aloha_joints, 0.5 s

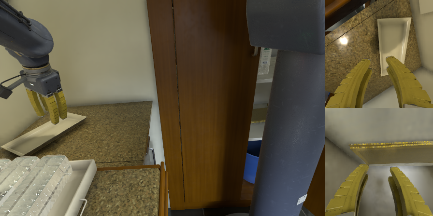R joints -19 4 20 95 13 -34 23, 403 -469 72, 70 -30 -65, 46 88 9, 55. L joints 60 102 -90 117 84 -60 -8, 340 649 383, 23 12 -97, 72 64 25, 39. Camera -290 501 639, 84 -30 -45, -38 -92 -9
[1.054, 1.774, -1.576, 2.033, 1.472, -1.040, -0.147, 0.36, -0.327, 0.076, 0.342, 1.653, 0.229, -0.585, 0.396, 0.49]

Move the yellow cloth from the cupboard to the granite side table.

[1.036, 1.659, -1.532, 1.919, 1.584, -1.179, -0.165, 0.35, -0.262, 0.099, 0.368, 1.581, 0.263, -0.622, 0.427, 0.49]
